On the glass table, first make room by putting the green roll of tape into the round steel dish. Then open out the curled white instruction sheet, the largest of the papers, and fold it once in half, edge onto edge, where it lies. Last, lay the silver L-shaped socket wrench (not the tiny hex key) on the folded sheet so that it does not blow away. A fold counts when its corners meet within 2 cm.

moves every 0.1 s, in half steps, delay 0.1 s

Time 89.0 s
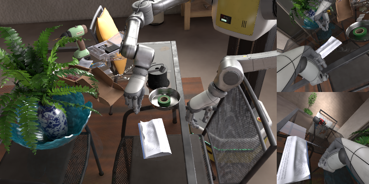C537 R485688457494599488454486412000t518545634i518558636m507548570r489546562e494629573 L547684433512599500599488506017t516466634i525433636m507433636r489433631e650614440

hold
Ri501495499m500499501 L498504502
Rt501503499i501497499
Rt499495502i499508502r500500501
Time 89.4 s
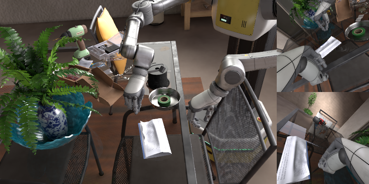C537 R485688457494599487454486412000t518544633i518557636m507548573r489544565e494629573 L547683433512599501599488506017t516466634i525433636m507433636r489433631e651614440

Rt496479503i498526503m500500503r500500502 L498502500
R498504500t493459503i498547500m500500505r500499504
Rt493456499i500546496m500500506r500499505
Rt495466496i500531495m500500502r500499504
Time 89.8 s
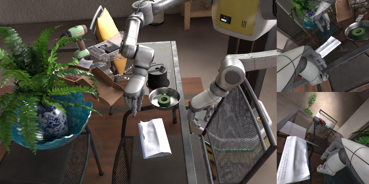C537 R485688457494599487454486412025t514523637i516581639m507547576r489544567e494629573 L548683433513599501599487506017t516466634i525433636m507433636r489433631e651614440

Rt497482496i500513497m500500502
Rr500500501
hold
R498500506502500500500t500502501i500498501
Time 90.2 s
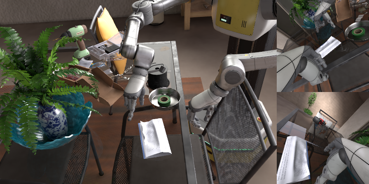C537 R485688457494599487454486412073t509490633i516612634m507547580r489543571e495629573 L548683433513599501599487506017t516466634i525433636m507433636r489433631e651614440

R497490520506500498500t501506501i500495501
R498476540508502496500t502509501i500491501
R499466566512502494500t502510500i500490500
R501464586514500493500t501507500i500490500
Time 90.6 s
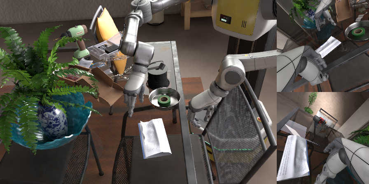C537 R485686462495599491454489412066t509494634i516605636m507547580r489543571e492626576 L548683433513599501599487506017t516466634i525433636m507433636r489433631e651614440

R502470600512500492500i500490497
R504478606510500494500t501503499i500489493
R504490610508502496500t501506499i500490490
R503498612t502509496i500491491
